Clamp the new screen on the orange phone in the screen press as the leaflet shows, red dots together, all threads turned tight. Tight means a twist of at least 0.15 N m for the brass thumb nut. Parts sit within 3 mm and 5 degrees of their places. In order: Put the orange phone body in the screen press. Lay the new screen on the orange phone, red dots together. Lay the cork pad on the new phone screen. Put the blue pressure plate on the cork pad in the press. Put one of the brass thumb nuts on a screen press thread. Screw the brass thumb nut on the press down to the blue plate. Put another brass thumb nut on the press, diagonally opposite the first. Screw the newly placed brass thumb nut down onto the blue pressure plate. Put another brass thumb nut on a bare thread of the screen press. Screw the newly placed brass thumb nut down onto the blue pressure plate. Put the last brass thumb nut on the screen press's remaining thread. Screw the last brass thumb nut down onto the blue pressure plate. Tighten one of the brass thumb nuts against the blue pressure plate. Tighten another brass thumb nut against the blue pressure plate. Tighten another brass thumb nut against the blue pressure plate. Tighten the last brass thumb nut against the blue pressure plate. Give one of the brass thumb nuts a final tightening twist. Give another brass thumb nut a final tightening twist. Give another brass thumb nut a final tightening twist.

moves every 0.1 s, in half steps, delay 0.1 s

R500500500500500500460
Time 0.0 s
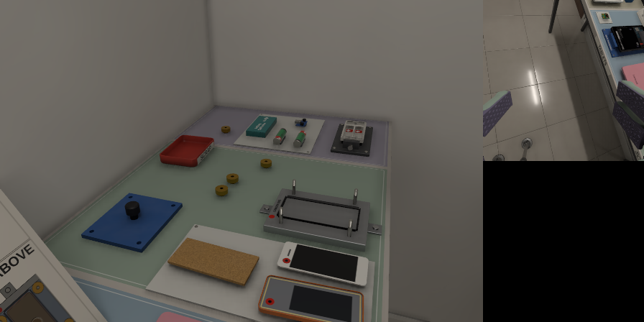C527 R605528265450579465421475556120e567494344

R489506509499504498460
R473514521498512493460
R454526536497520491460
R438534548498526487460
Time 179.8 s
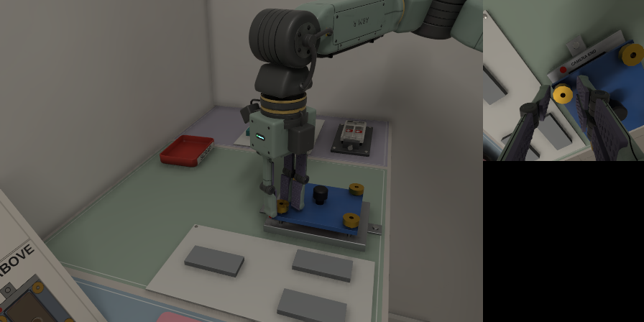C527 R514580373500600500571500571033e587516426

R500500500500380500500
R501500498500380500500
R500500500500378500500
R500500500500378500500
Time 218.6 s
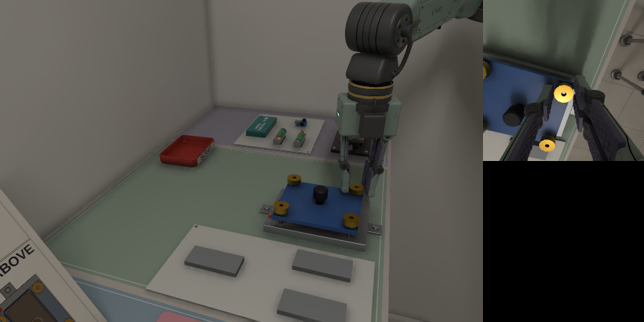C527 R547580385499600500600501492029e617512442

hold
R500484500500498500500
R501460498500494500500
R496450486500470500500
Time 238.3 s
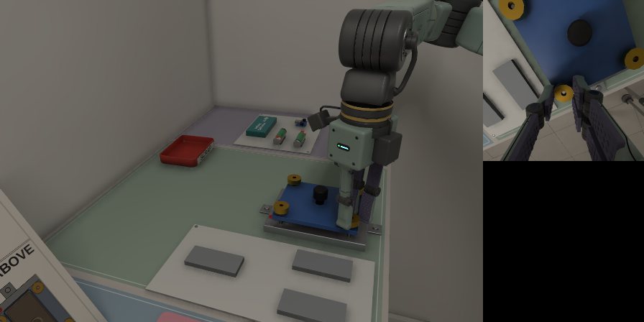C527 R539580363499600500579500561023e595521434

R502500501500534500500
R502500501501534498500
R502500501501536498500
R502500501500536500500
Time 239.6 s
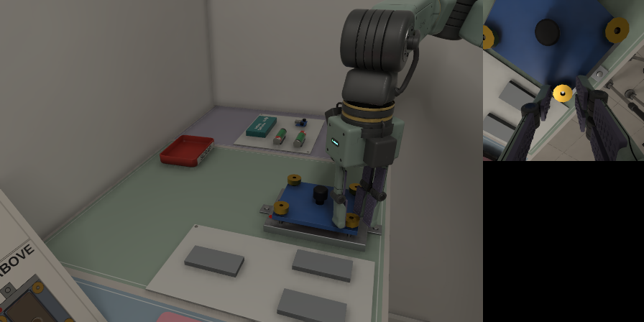C527 R540580363499600500595501530035e596518434

R498498499
R498480499
R498454501499498502525
R496438501501490511500e512482502
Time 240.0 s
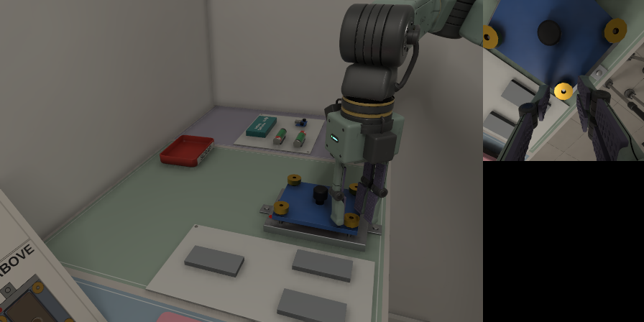C527 R539575363499600500595501530036e597516434

R490438499503480520500e519482506
R485446500503476526500e524484509
R485456502504474528500
R485464502506474529500
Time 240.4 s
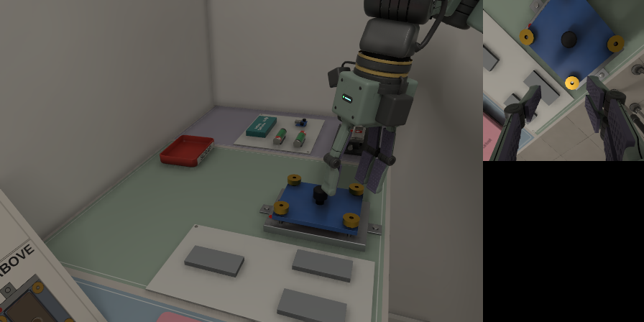C527 R537563363481598501587516546060e601512435

R484468499507476527500
R485472500507480525500
R490478499504484520500
R494486500503490511500
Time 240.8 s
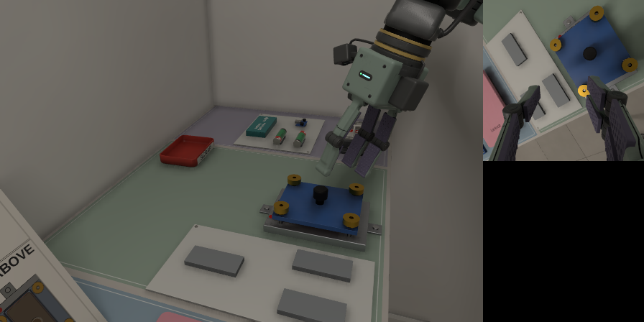C527 R534557363464593501575529559060e606512437

hold
hold
R500500500
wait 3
R500504500
hold
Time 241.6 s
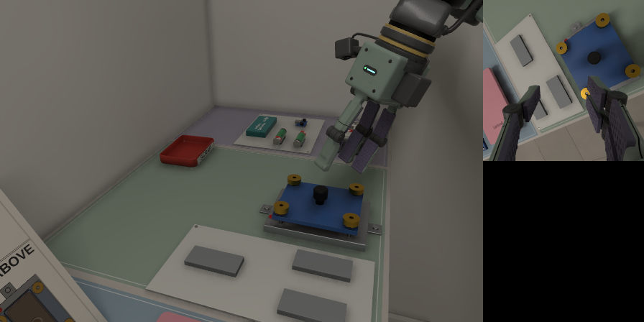C527 R533557363462593501574529561060e606512437

hold
hold
hold
hold
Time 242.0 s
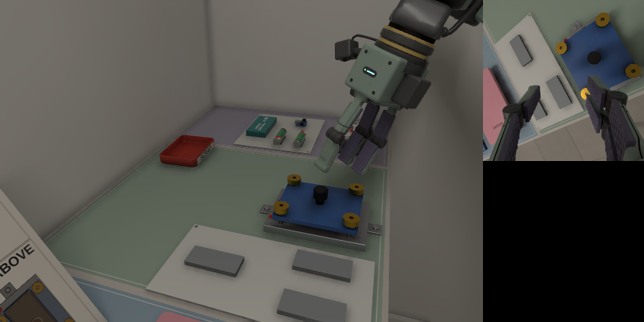C527 R533557363462593501574529561060e606512437

hold
hold
hold
hold
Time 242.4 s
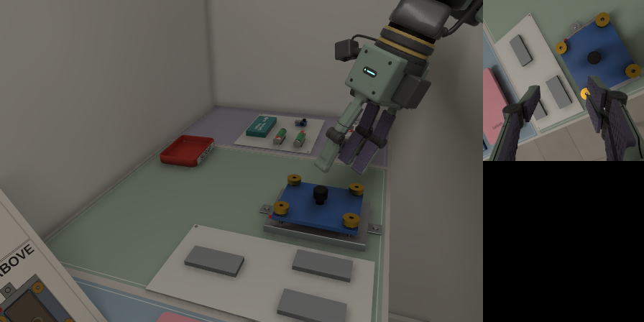C527 R533557363463593501574529561060e606512437

hold
hold
hold
hold
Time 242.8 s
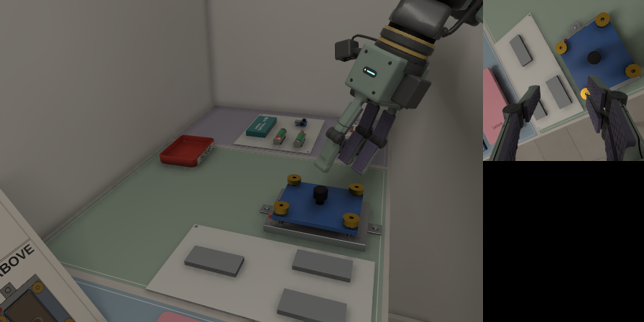C527 R533557363463593501574529561060e606512437

done
